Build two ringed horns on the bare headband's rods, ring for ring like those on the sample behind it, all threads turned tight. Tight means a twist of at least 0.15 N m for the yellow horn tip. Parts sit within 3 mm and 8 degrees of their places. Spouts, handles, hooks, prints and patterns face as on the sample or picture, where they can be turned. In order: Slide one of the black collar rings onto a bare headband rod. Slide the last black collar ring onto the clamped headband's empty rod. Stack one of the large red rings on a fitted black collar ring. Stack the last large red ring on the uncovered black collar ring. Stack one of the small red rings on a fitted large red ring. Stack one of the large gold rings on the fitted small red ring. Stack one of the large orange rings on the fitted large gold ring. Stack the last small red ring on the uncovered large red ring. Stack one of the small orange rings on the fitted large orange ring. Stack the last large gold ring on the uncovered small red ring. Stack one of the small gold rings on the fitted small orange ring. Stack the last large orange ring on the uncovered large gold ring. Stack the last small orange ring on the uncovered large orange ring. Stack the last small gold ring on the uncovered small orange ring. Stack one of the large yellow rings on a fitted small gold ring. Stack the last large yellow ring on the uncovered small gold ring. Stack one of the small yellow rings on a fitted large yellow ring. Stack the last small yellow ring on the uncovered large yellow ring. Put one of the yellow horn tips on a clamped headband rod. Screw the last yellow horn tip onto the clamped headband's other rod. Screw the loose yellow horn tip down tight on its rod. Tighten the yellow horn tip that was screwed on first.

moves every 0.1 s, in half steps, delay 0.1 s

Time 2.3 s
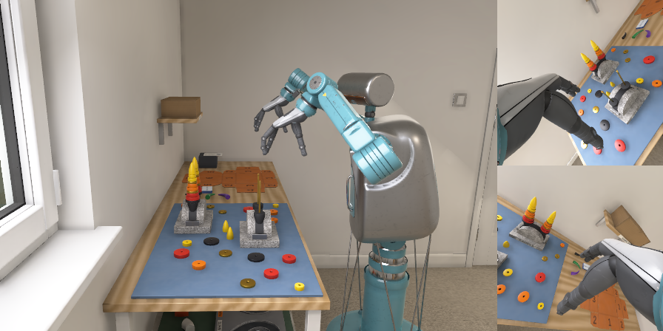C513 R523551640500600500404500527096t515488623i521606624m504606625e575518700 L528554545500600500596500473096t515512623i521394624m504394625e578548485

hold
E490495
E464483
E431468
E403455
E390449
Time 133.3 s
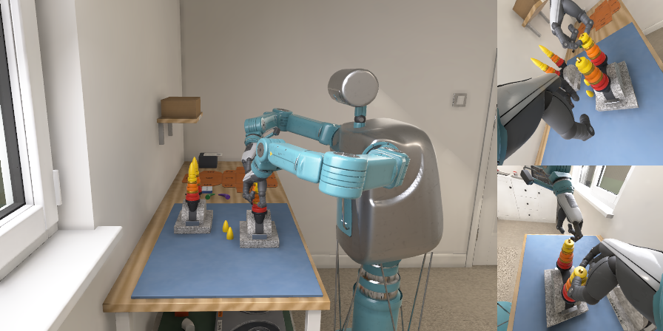C513 R510588583534590474438500421012t517528606i517564608m506545566e537546682 L505596540500600500553500415021t517478606i517428608m506456574e550549455

R500502500
hold
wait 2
Ri500498499
R500500500500498500500t500499500i500499500
Ri500501500
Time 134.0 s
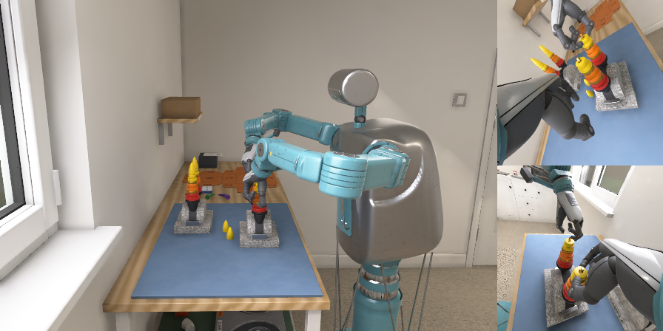C513 R510588583534590474438500421012t517528606i517565608m506545566e537546682 L505596540500600500553500415021t517478606i517428608m506456574e550549455

R498500502t500498500i500502500
R486492512t500498500i500503500
R474486526502502502500t500497501i500503500
R465490544508502510500t499496500i499505499m500499503
R467500556514502520500m500499505e522484520
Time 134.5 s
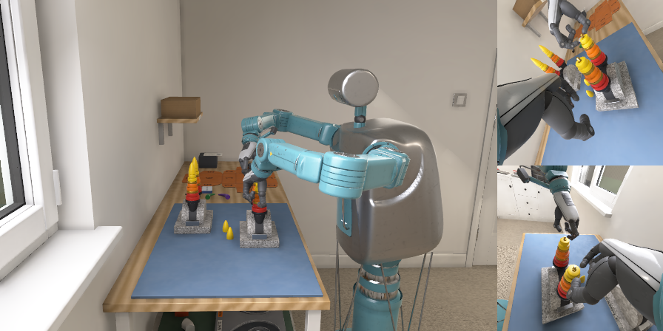C513 R506587587533591475438500421017t517525607i517568608m506545566e538547682 L505596540500600500553500415021t517478606i517428608m506456574e550549455

R481514556520500526500m500500506
R497528548524500528500i500501500m500500505
R508534542524500528500
R510534540522500528500m500500502
R506528532518500522500
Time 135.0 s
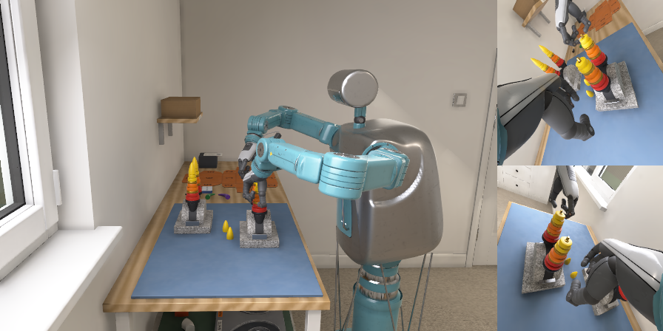C513 R503593601510599492438500421021t516522606i517572607m506544573e544544688 L505596540500600500553500415021t517478606i517428608m506456574e550549455

R504520522514500514500m500500501
R502510510508500508500
hold
hold
hold
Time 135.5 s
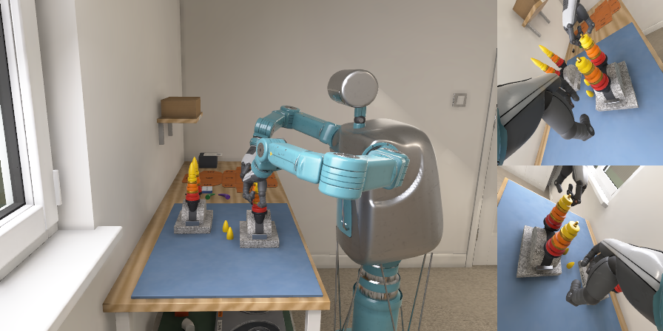C513 R503596605500600500438500422021t516522606i517572607m506544574e547544691 L505596540500600500553500415021t517478606i517428608m506456574e550549455

Lt500500501i500499502m500500501
Lt501505508i500492510m499499512
Lt501516516i502480517m498490532
Lt501527516i503472514m499461547
Lt498528508i505476505m501441537
Lt499518502i506488500m502455519
Lt498507499i505496499m502474502
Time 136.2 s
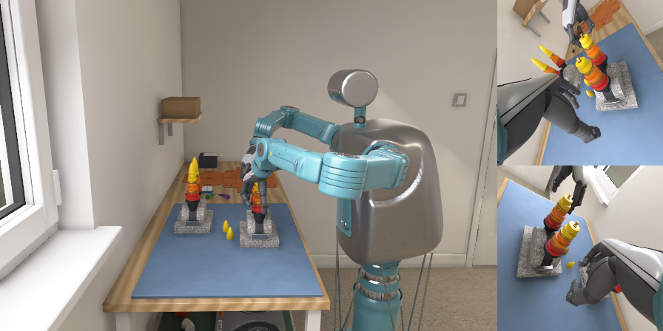C513 R503596605500600500438500422021t516522606i517572607m506544574e547544691 L505596540500600500553500415077t517503624i519398625m505424622e549549455

Lt499503499m501488500
Lm500492500
hold
Lt499496501i500501500m500501500
L494506510500504500500t500489501i500507501m500507500
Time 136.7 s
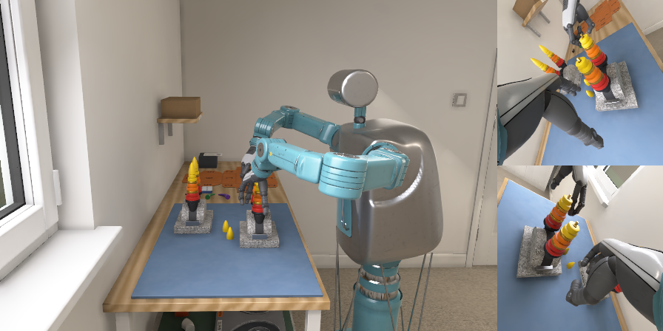C513 R503596605500600500438500422021t516522606i517572607m506544574e547544691 L505596540500600500553500415096t516512623i524394624m507394625e549549455

L484514522500508500500t500484501i500512501m500512500
L469528544500516500500t500486501i500514501m500512500
L455540563500522500500t500488500i500512500m500512500
L445548577500526500500t500487500i500511500m500512500e429520577
L441550583500528502500t500488500i500511500m500512500e431524587
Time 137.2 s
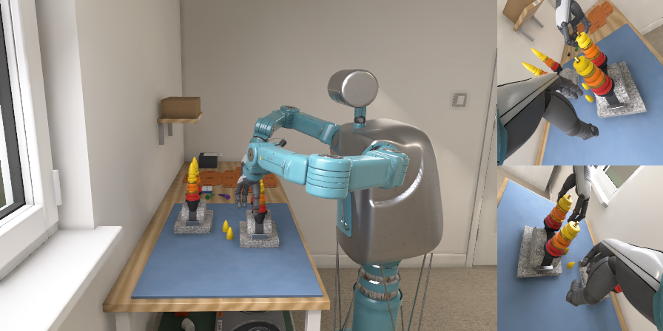C513 R503596605500600500438500422021t516522606i517572607m506544574e547544691 L499602548501600500544499410070t515494625i524410626m506408625e541552462

L441554581500528502500t500489500i500511500m500512500e439534589
L445558575502526502500t500492500i500511500m500512500e449544587
L459558556502520500500t500498500i500501500m500502500
L480552530t500502500i500501500m500501500
L494534508500504502500t500502500i500501500m500501500
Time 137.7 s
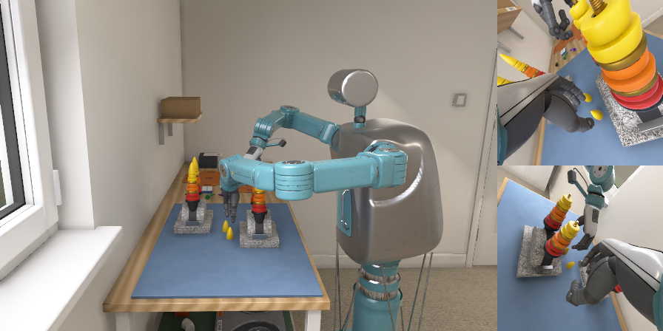C513 R503596605500600500438500422021t516522606i517572607m506544574e547544690 L485616568501600500522500402040t515480625i524425626m506425626e526561484

L498516500t500495499i499506499m500505499
Lt500497500i500504500m500503500
Lt500495499m500502499
Lt500501500m500500501
Lt500501500m500501500
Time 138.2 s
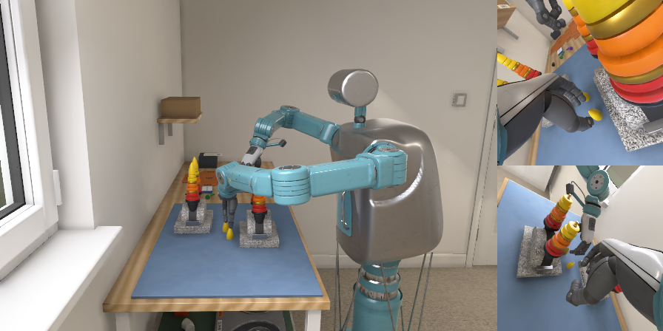C513 R503596605500600500438500422021t516522606i517572607m506544574e547544691 L484620569500600500520500402035t515478624i524428626m506427625e526564486

hold
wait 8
L500520502
L500538502
L502544500
L502538500
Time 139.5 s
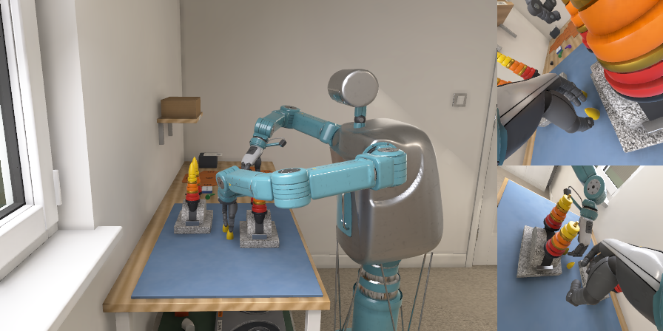C513 R503596605500600500438500422021t516522606i517572607m506544574e547544691 L484625569500600500520500402035t515479624i524428626m506428625e526566486

L500532500
L500528500
L500520500
L500512500
Le498496502
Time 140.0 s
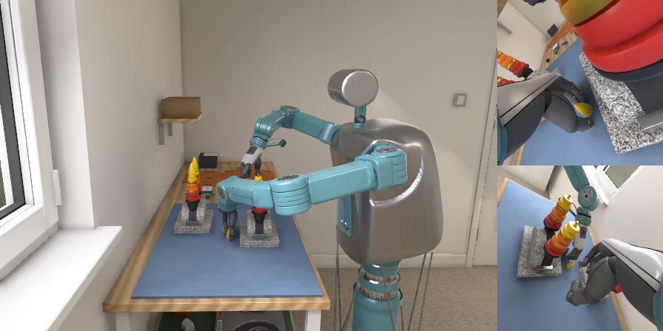C513 R503596605500600500438500422021t516522606i517572607m506544574e547544691 L484632569500600500520500402035t515479624i524428626m506428625e526570487

L500502500
hold
hold
L500500500500498500500t500498500i500504500m500503500
Lt500496500i500506500m500505500
L500500500500498500500t500496500i500506500m500505500
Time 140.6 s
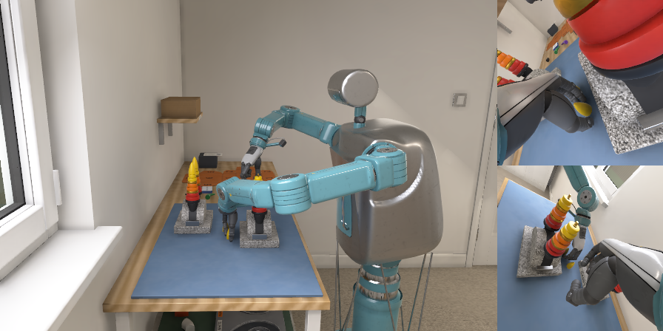C513 R503596605500600500438500422021t516522606i517572607m506544574e547544691 L484633569500600500521500402033t515478624i524430626m506430625e526570487

Lt500496500i500506500m500505500
Lt500496500i500506500m500505500
Li500506500m500505500
L500500500t500496500i500507499m500505500
L500498500t500501500i500502499m500505500
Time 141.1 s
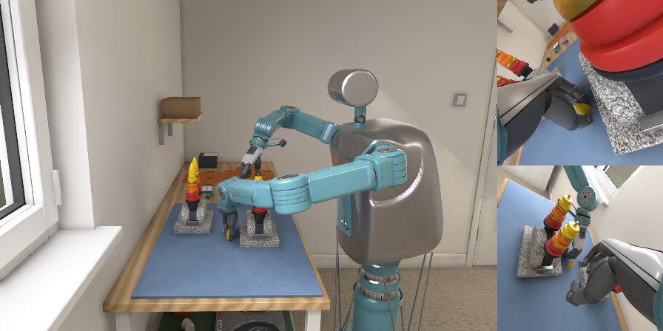C513 R503596605500600500438500422021t516522606i517572607m506544574e547544691 L484633569500600500522500402020t515473624i524438626m506437625e526570487

L500482500m500505500
L498466494500498500500m500505500
L490462468500488500500t500495499i499502499m500501499
L483470438500476500500t500488498i499505499m500502498
L475482412500468500500e529476438
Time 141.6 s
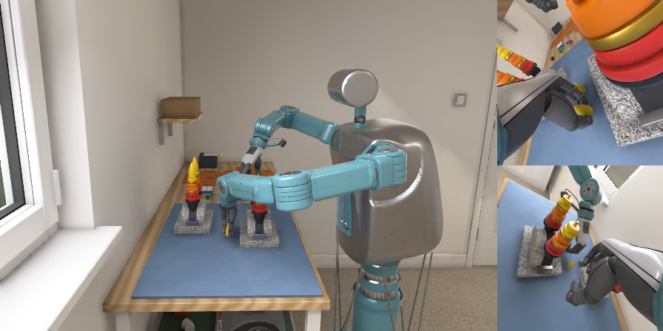C513 R503596605500600500438500422021t516522606i517572607m506544574e547544691 L483627565500600500527500404019t515475624i524440625m506441626e527567484

L473492402500464500500t501488498i499506499m500504498e535480434
L471498402500464500500t501489497m500506497e535488442
L475500410500466498500i499507498e533494450
L481500430500474500500t501489497e524494464
L489500454498484500500t501488497
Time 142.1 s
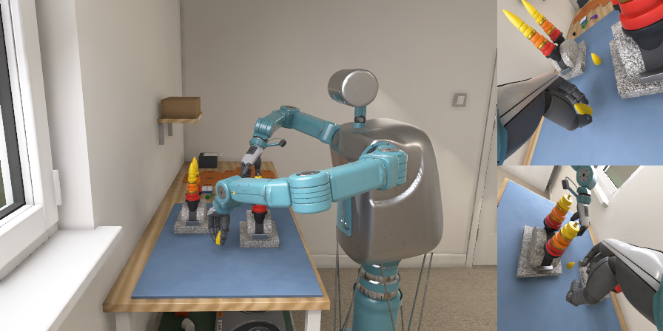C513 R503596605500600500438500422021t516522606i517572607m506544574e547544691 L476625541501600500555500416017t515472624i524440626m507441625e535563469

L492500478498492500500
hold
Lt501487497m499506498
L500500500i498507498
hold
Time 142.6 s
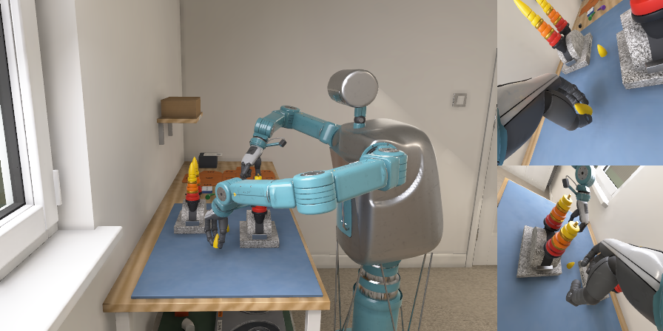C513 R503596605500600500438500422021t516522606i517572607m506544574e547544691 L475625536500600499559499419016t515472624i525440626m507441625e537562466

Rt500499501i500501502 Lt502487496i498508497
Rt501495509i500508511m499501512
Rt503483517i501521517m498514535
Rt500473516i505529514m499536547
Rt500472507i507523505m501557537
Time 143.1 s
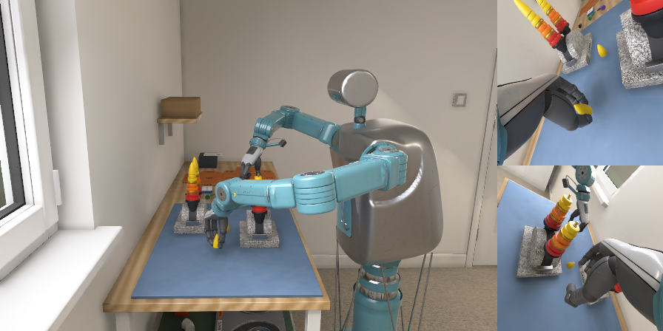C513 R503596605500600500438500422041t518512620i517587623m505548599e547544691 L475625536500600499559499419016t515472624i524440625m506441625e537562466

Rt497483501m502544517
Rt498492499i503503499m502527502
Rt498497499m501513499
hold
hold
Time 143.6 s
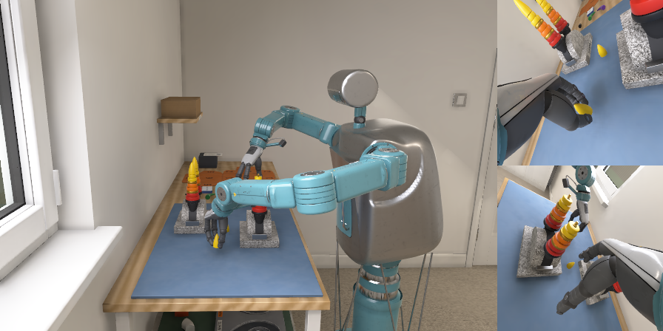C513 R503596605500600500438500422096t515488623i523603625m507604625e547544691 L475625536500600499559499419016t515472624i524440625m506441625e537562466

R488508492500498500500t500508501i500496500m500491500
R476518480500494500500t500513502i500490500m500488500 Lt501486496
R458534464500490500500t500514501m500488500 Lt501485496i498508497
R443544451500488500500t500510501i501494499m500488500 L500500500
R435550443500486500500i501493499m500488500e441518435 Li498509497m500506497
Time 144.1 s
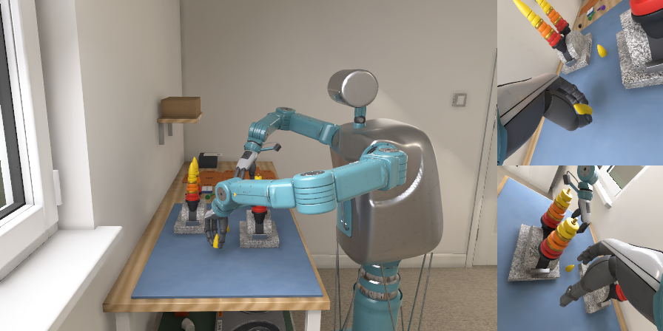C513 R497601600500600500442500419076t515502627i523592626m507594625e542545686 L475625536500600499559499419016t515472624i524440625m506441625e537562466

R433552441500486500500t500503498i500489500m500488500
R437556445498486502500t500508499i500489500m500488500
R445560453498488502500t500510500i500489500m500489500
R464554470500492502500t500511500i500490500m500495500
R484544486t500511500i500495500m500496500
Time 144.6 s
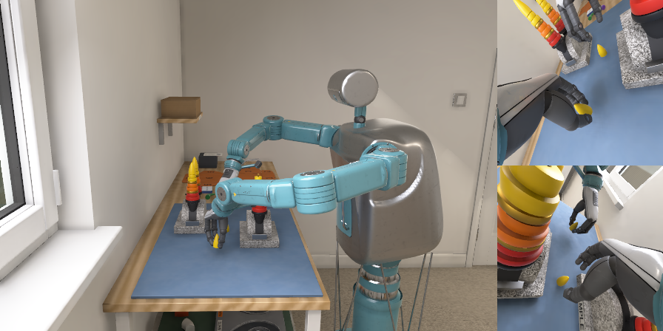C513 R481616586501600500452500412050t515512624i524578626m507575625e528553670 L475625536500600499559499419016t515472624i524440625m507441625e537562466

R496526498t500499500i500499500m500499500
Rt500503499i500497499m500495499
Rt500501500i500498500m500499500
R500500500
Rt500508499i500496499m500497499
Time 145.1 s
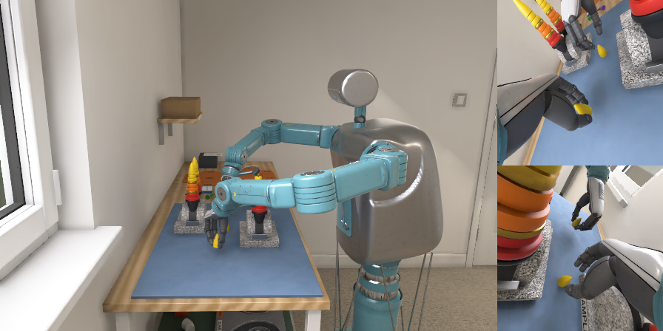C513 R480620585500600500453500412039t515518624i524573625m507572625e526557667 L475625536500600499559499419016t515472624i524440625m507441625e537562466

Rt500501500i500499500m500500501
Rt500506500i500497500m500498500
Rt500499501i500502501m500502501
hold
Ri500502500
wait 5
R500520500
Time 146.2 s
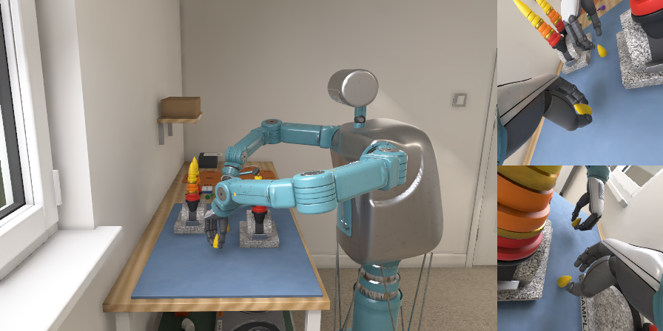C513 R480620585500600500453500412036t515522625i524572625m507572626e526557667 L475625536500600499559499419016t515472624i524440625m507441625e537562466

R500538500e498514496
R500544500e496516492
R500538500
R500532500
R500528500
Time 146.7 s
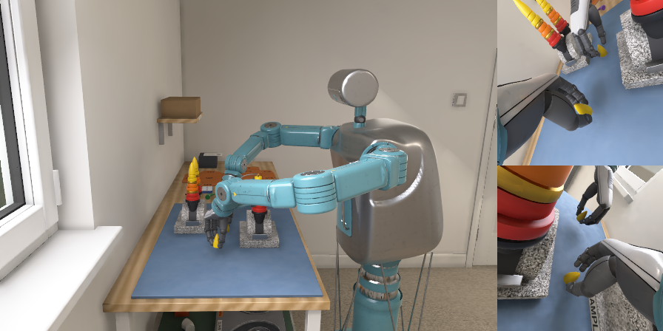C513 R480629585500600500453500412036t515522625i524572625m507572626e526560666 L475625536500600499559499419016t515472624i524440625m507441625e537562466

R500520500
R500512500
R500506500
hold
hold
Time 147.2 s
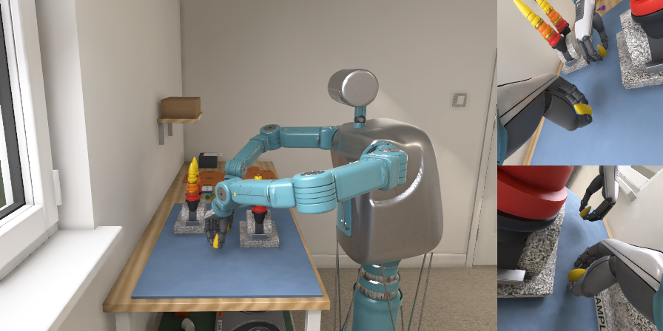C513 R480633585500600500453500412036t515522625i524572625m507572626e526563665 L475625536500600499559499419016t515472624i524440625m507441625e537562466

hold
Rt500507500i500495500m500494500
R500500500500498500500
Ri500495500m500494500
Rt500506500i500495500m500494500
Rt500505500i500495500m500494500
Rt500505500i500494500m500494500 Lt500485496m499505498
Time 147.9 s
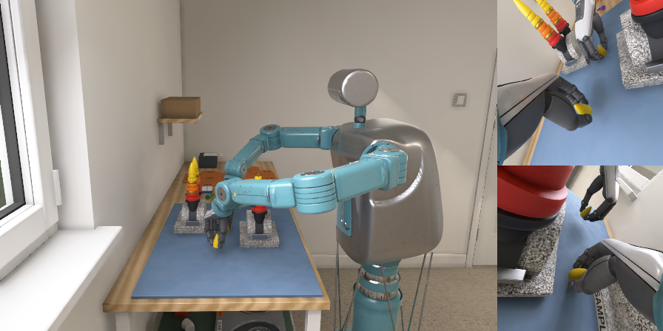C513 R480633585500600500453500412022t516529625i524566626m507565626e526563665 L475625536500600499559499419016t515472624i524440625m507441625e537562466

Rt500500499i500497500m500500499
R500498500t500508497i499497499m500496498
R500482500t501515495i499496498m499494497
R502466500t501517495i499495498m499493497
R514460500t501513497m500494498
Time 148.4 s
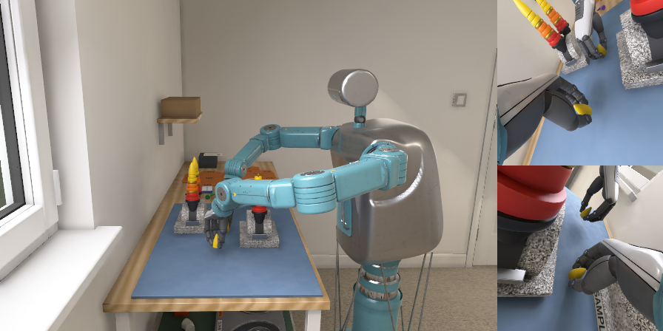C513 R480631585500600500453500411018t515530624i524563626m507563625e526562666 L475625536500600499559499419016t514472624i524440625m506441625e537562466

R524468500t501511497
R520482500
hold
hold
R500500500
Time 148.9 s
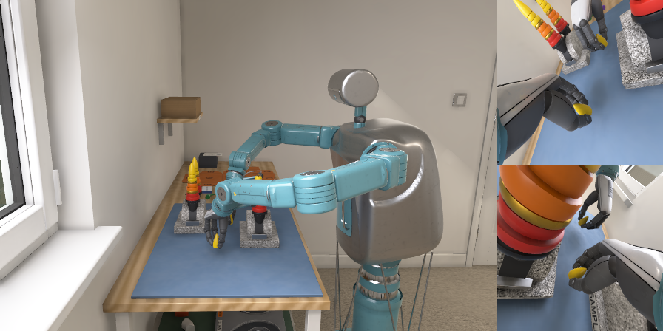C513 R484625585500600500453500412017t515531624i524564625m507563626e527559668 L475625536500600499559499419016t514472624i524440625m506441625e537562466

hold
R500498500 L500498500
R500492500e502498500 L500492500e504504498
R500482500e506498502 L500484500e508504500
R500476500e510498502 L500476500e510498502
R500468500e512492500 L502468500500500502500e510488504
R500464502e514484498 L502462500e512482506
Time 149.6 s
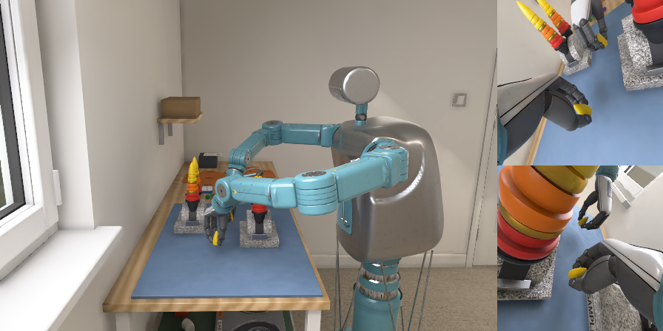C513 R484622585500600500453500412017t515531624i524564625m507563626e528558668 L475622536500600499559499419016t514472624i524440625m506441625e538562466

R500456500e516476496 L500456500e512474508
R502450500500500502500e516472496 L500450500t502486497i498510497e512470510
R500444500e514468496 L500446500e512466508
R500448500e512468494 L500448500e510466508
R500452498e512468494 L500452500e508466508
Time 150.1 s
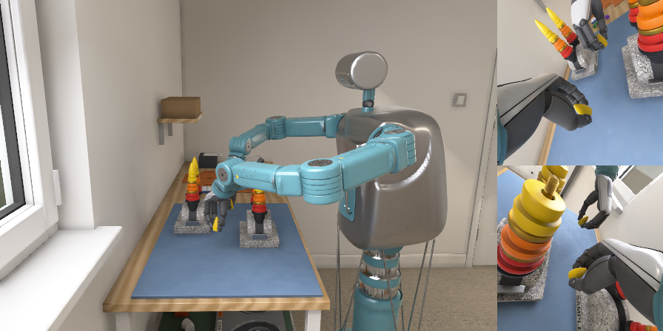C513 R484609585499600500453500412017t515531624i524564625m507563626e532552668 L475609536499600500559500419016t514472624i524441625m506441625e541555468

R500460500e510470494 L500458500e508468508
R500462500e510470494 L500462500e508470508
R500462500e510470494 L500462500e508470508
R500460500e510468494 L500460500e508468508
R500462500e510468494 L500462500e508466508
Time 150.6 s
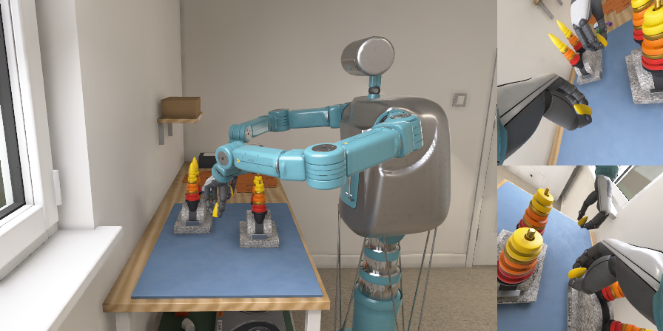C513 R484598585499600500453500412017t515531624i524564625m507563626e535544666 L475598536500600500559500419016t514472624i523441626m506441625e543547470

R500460500e510468492 L500462500e508466508
R500458500e510466492 L500458500e508464510
R500454500e510464492 L500454500e508462510
R500452500e510462492 L500452500e506460510
R500456500e508462492 L500456500e506462508
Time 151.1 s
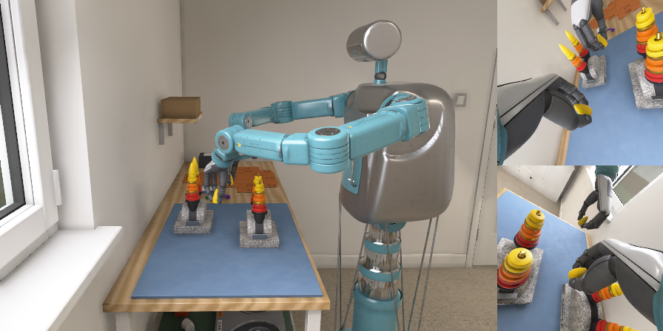C513 R484587585499600500453500412017t515531624i524564625m507563626e537535664 L475587536500600500559500419016t514472624i523441626m506441625e545538473

R500460500e508464494 L500458500e506464508
R500460500e508466492 L500462500e506464508
R500456500t502511497i499494498m499493497e508464492 L500456500e506462510
R500452500e508462492 L500452500e506460510
R500454500e508460492 L500452500e504460508
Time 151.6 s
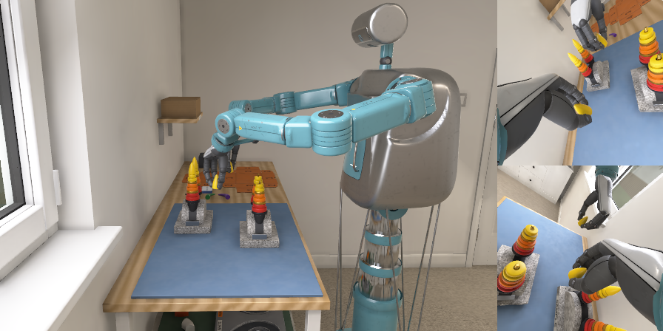C513 R484576585499600500453500412017t515531624i524564625m507563626e539525662 L475576536499600500559500419016t514472624i523441626m506441625e547528475

R500458500e506462492 L500458500e504460508
R500458500e506464492 L500460500e504462508
R500456500e506464492 L500456500e504462508
R500454500e506462492 L498454500e504460508
R500454500e506462492 L500454500e504460508
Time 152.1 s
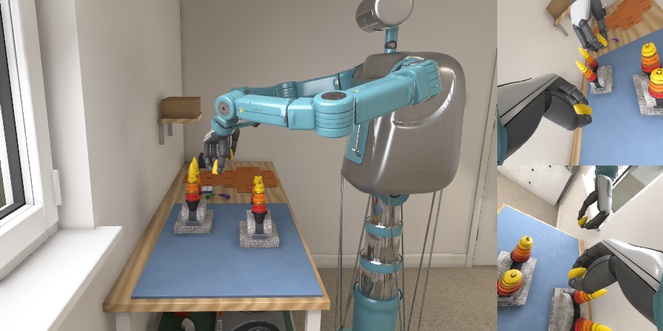C513 R484564585499600500453500412017t516531624i524564625m506562625e541515660 L475564536500600500559500419016t514472624i523441626m506441625e548518477

R500454500e506462492 L500454500e504460508
R500454500500500498500e504460494 L500454500e504460508
R500456500e504462494 L500456500e502462508
R500458500e504466494 L500458500e502464508
R500458500e506468494 L500458500e502464508
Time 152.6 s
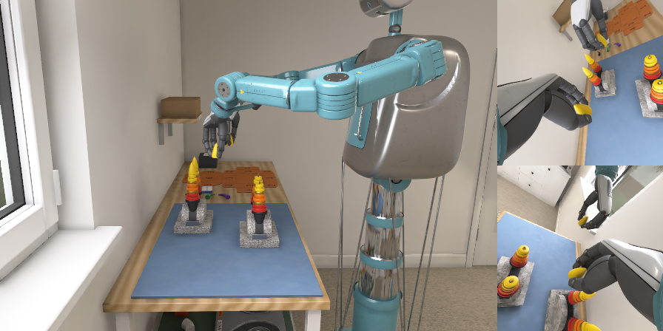C513 R484552585500600500453500411017t516531624i524564625m506562625e543505659 L475552536500600500559500419016t514472624i523441626m506441625e549507479

R500456500e506466494 L500456500e502464508
R500458500e506466494 L500458500e502464510
R498460500e506468494 L500462500e502466510
R498468500e506472494 L500468500500500498500t503485496i499510496e504470510
R500476500e504482494 L500476500e502480508
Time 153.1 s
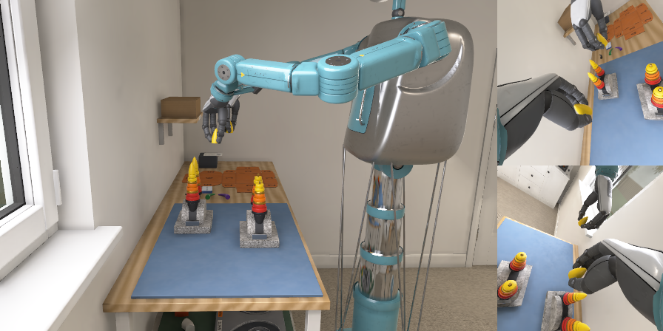C513 R484541585500600500453500411017t516531624i524563625m506562625e544497657 L475541536500600500559500419016t514472624i523441626m506441625e550498482

R500484500e504494496 L500484500e502490506
R500492500e504502496 L500492500e502500504
hold
hold
hold
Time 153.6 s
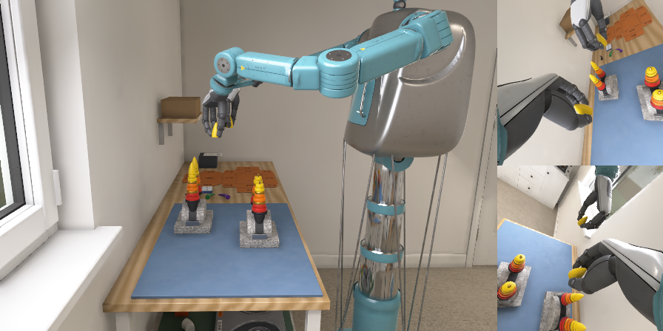C513 R484538585500600500453500412017t516531624i524563625m506562625e545495656 L475538536500600500559499419016t515472624i525441625m506441625e550496483

R502500500
R508510500500496500500
R516522500500490500500t500511497m500494498
R530542498500482500500
R544558497500474500500
R554572497500468500500
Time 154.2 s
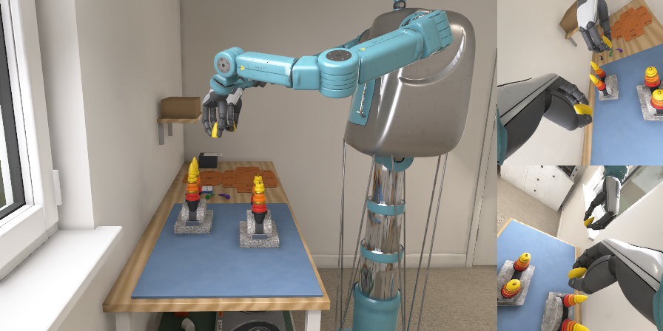C513 R487542585500600500460500409017t516531624i524563625m506563625e546498657 L475538536500600500559499419016t515472624i525441625m506441625e550496483

R560578497500466500500 Lm500504499
R562580497500464500500
R560580497498466500500
R554578497498468500500 Lt502490498i498506498m500502499
R546574499500472498500
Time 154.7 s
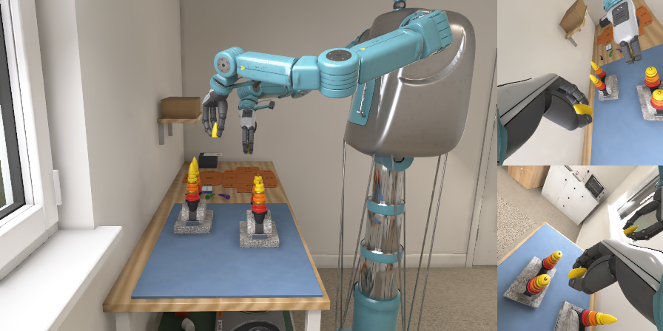C513 R502562584500600500489500401017t515531624i524563625m506563625e552508658 L475538536500600500559499419016t515472624i525441625m506441626e550496483

R530560498502482500500
R514544498500492500500
R504524500
hold
hold
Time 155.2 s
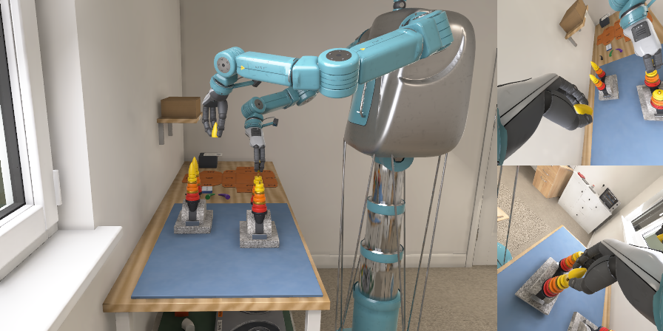C513 R509576584500600500503500400017t515531624i524563625m506563625e556514656 L475538536500600500559499419017t515473625i524441625m506441626e550496483

hold
hold
R500500500
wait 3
R500502502
R500506502
R500506502
R500504500
R500504500
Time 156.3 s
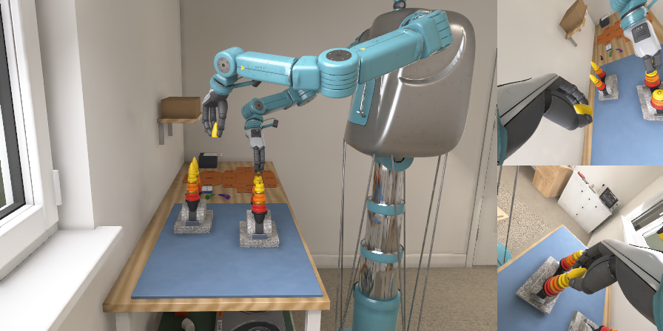C513 R509577584500600500503500400017t515531624i524563625m506563625e556515656 L475538536500600500559499419017t515473625i524441625m506441626e550496483

R500506500
R502506500
R502506500
R500508500
R500508500
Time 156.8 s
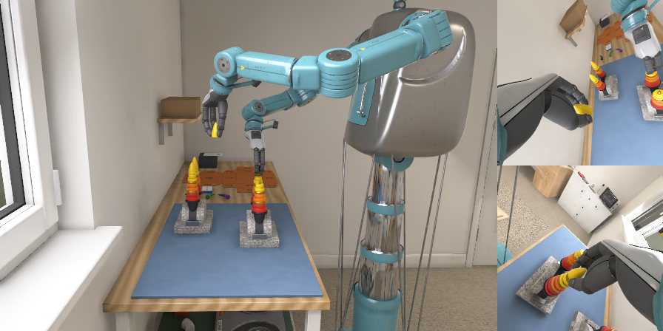C513 R509579584500600500503500400017t515531624i524563625m506563625e556515655 L475538536500600500559499419017t515473625i524441625m506441626e550496483

R500504500
hold
Rt501512497i499493498
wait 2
R500500500500526500500t501513496e506498520
R502500500502554500500
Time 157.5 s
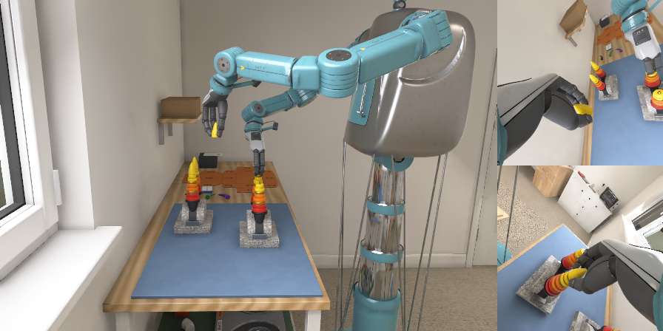C513 R509580584500600500503500400017t515531625i524563625m506562625e556516655 L475538536500600500559499419017t515473625i524441625m506441626e550496483

R502502502502576500500e534520538
R502502500500584500500t503512497i498494498
R502502500498592500500t503514496i498493498m500493497
R502500500500598500500t504515496i498492498m500492497
R502500500500604500500t503516496
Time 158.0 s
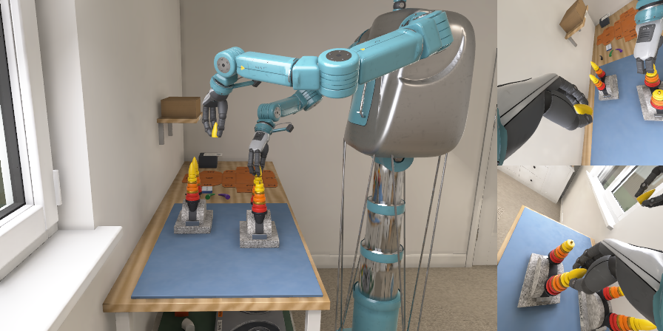C513 R509580584500600500442500418017t514531624i524563625m506563625e564521662 L475538536500600500559499419017t515473625i524441625m506441626e550496483

R502500498500610500500
R502500498500614502500t503516495
R502500498500614502500
R500502498500614500500 L500500500
R500502498502614498500e505508378
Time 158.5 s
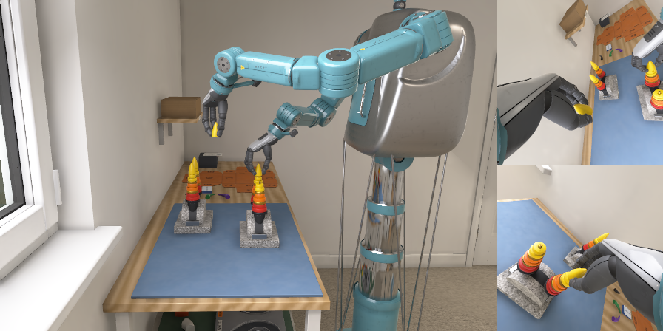C513 R509580584500600499400500501017t514531625i524563625m507563626e575535645 L475538536500600499559499419017t515473625i524441625m506441626e550496483

R502502498502614498500e479484388
R502502496502614498500e453460405
R502502496502610498500e439444417
R502500498502600498500e441436427
R500500498500578498500e455442443
